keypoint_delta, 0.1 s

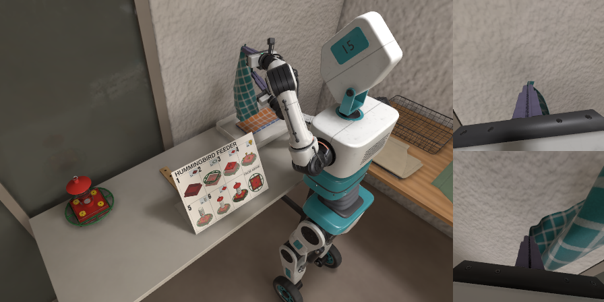R 141 746 1349, -52 -34 79, -85 32 -42, 2. L 88 595 1311, -44 13 89, 90 0 44, 3. Base. Camera 1120, 0 69 72, 100 0 0

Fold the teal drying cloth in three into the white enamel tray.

R520496511480503489489499490 L496501491514498504521498510
